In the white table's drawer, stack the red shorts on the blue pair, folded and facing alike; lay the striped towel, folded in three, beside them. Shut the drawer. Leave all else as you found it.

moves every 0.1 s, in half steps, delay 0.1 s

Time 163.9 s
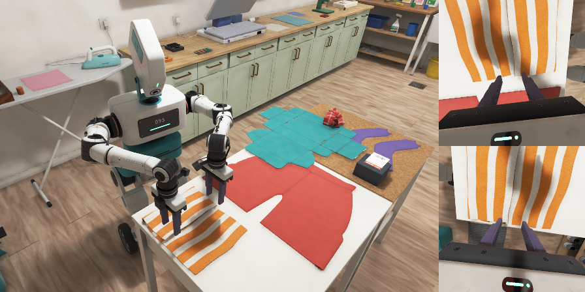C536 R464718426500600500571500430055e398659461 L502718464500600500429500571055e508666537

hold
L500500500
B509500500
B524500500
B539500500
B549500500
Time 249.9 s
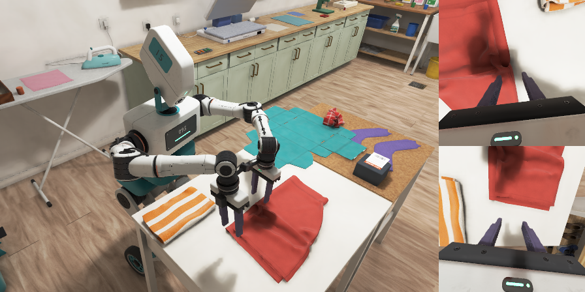C536 R517706416512599493566487426057e435650430 L549729477501600500432500573057e543670551

L496534493
L497522495
hold
hold
hold
L500502500
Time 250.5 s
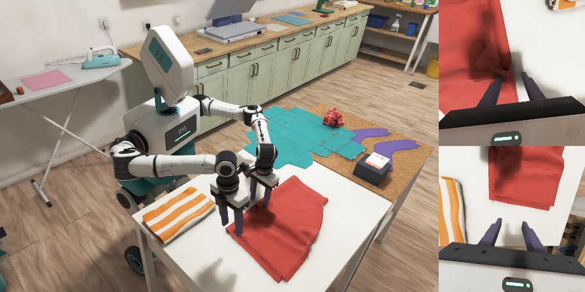C536 R517706417512599493566487426057e435650430 L548735475501600500431501573057e543674550

L500504500
hold
L500504500
hold
L500504500
L500506500
L500506500501498502491
hold
L500504500502500501500
hold
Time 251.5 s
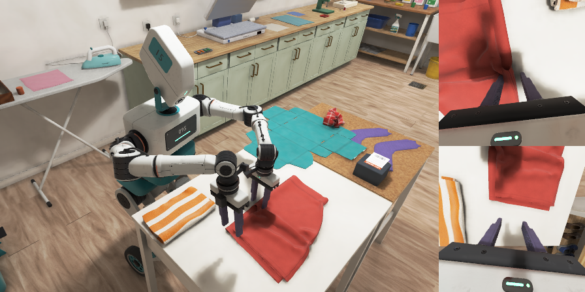C536 R517706416512599493566487426057e435650430 L548736475500600499431501572048e543674550

L499504502500500500490
L500504500
L500504500502500501490
L500504500
L500504500501502502490
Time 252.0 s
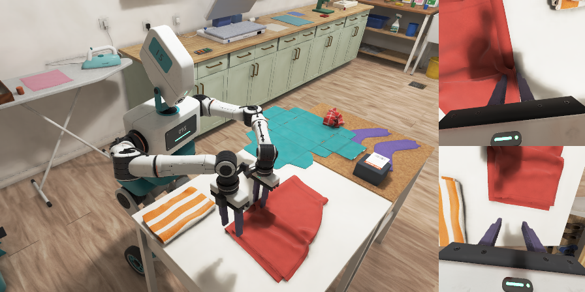C536 R517706416512599493566487426057e435650430 L549736475501600499431501572028e543674550

hold
L500506500502500501490
L501506498
L501506498502500501494
L502506499500500500494
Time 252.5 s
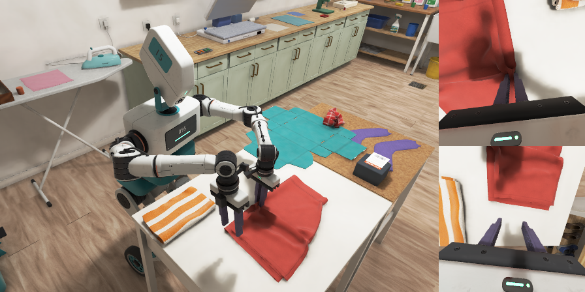C536 R517706417512599493566487426057e435650430 L549736474501600500431501572012e542674549

L501508498500500500494
L501508498500500500494
L500508500502500501495
L500506500501500502495
L500508500
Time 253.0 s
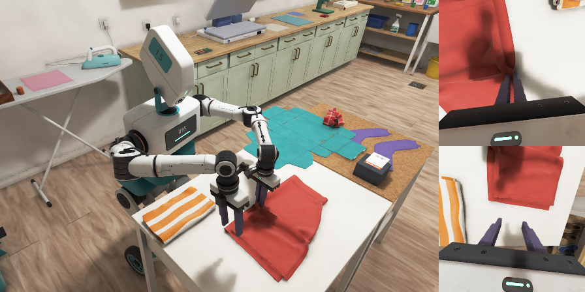C536 R517706417512599493566487426057e435650430 L549736474501600500431501572009e542674549

L500508500500500500500
hold
hold
L499494502
L499478502499500502500
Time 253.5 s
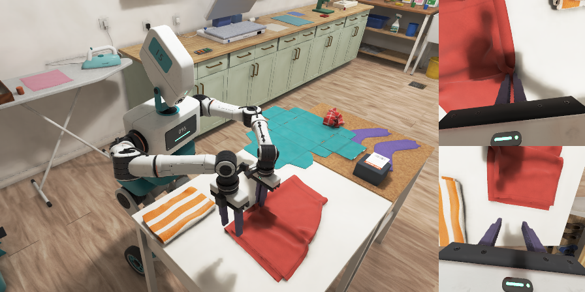C536 R517706417512599493566487426057e435650430 L549736474501600499431501572008e542674549

L498468501499500504500
L497462503499500504500
L495462505499500504500
L496462507499500504500
L495462509499500504500
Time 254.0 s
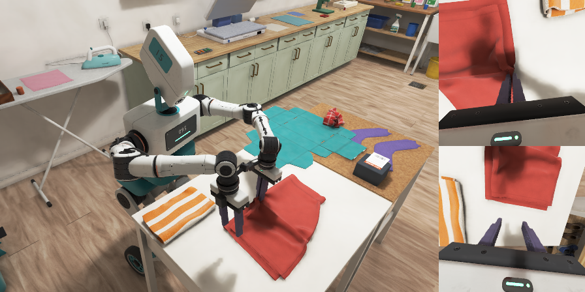C536 R517706416512599493566487426057e435650430 L549727475498600498431500572006e542671550

L493462510497500503500
L490460512497500503500
L492462514497500503500e505478518
L488462520496500505500
L484462527496500505500
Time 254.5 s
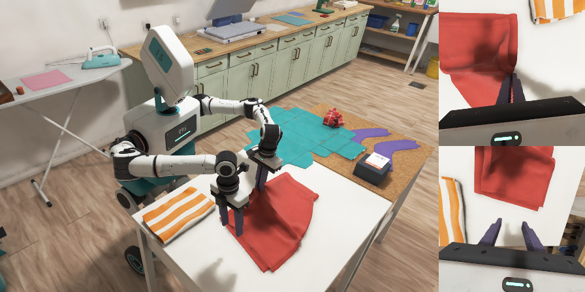C536 R517706416512599493566487426057e435650430 L547716478495600495431500572006e543666554

L479464530496500507500
L478468533496500507500
L476470535496500505500
L476474535496500505500
L476480533496500505500
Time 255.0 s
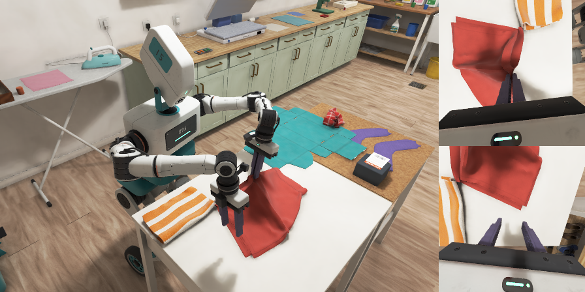C536 R517706416512599493566487426057e435650430 L541707487490599491431500572006e548664564

L478486533496500505500
L476486533496500505500e510496538
L476488533498500506500e508496538
L477490531498500506500
L477492529496500505500
